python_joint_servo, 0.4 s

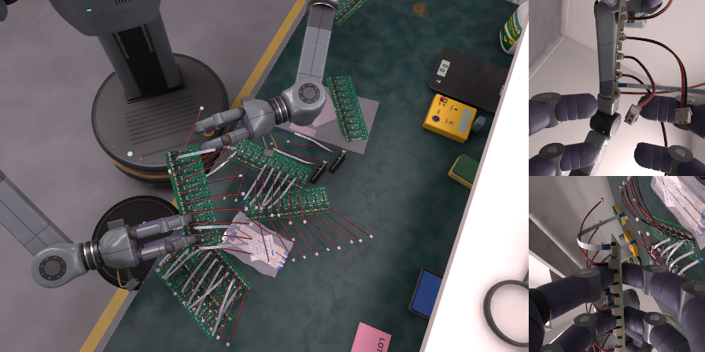R joints 92 30 -119 62 20 62 -89, 773 39 158, -1 99 -14, -41 -13 -90, 0, tips 22 -7 175, 22 9 175, -22 10 174, -22 -6 174. L joints 62 70 -74 101 -7 56 -73, 611 109 226, 7 -100 -3, 44 1 90, 30, tips 22 25 156, 22 -24 156, -22 -24 156, -22 24 156. Torso joints 439. Camera 1043 115 1006, -36 13 -92, 32 95 1
right.servo_j([1.609, 0.526, -2.084, 1.078, 0.346, 1.080, -1.547])
right.gripper.move(0.000)
right.move_thumb(0.022, -0.007, 0.175)
right.move_index(0.022, 0.009, 0.175)
right.move_middle(-0.022, 0.010, 0.174)
right.move_ring(-0.022, -0.006, 0.174)
left.servo_j([1.079, 1.230, -1.291, 1.763, -0.124, 0.980, -1.281])
left.gripper.move(0.030)
left.move_thumb(0.022, 0.025, 0.156)
left.move_index(0.022, -0.024, 0.156)
left.move_middle(-0.022, -0.024, 0.156)
left.move_ring(-0.022, 0.024, 0.156)
torso.move(0.439)

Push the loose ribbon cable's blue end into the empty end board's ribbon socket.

right.servo_j([1.609, 0.527, -2.084, 1.080, 0.346, 1.079, -1.547])
right.move_thumb(0.022, 0.031, 0.147)
right.move_index(0.022, -0.045, 0.130)
right.move_middle(-0.022, -0.043, 0.130)
right.move_ring(-0.022, 0.044, 0.132)
left.servo_j([1.076, 1.189, -1.288, 1.781, -0.142, 0.920, -1.269])
left.move_thumb(0.022, 0.024, 0.156)
left.move_middle(-0.022, -0.025, 0.156)
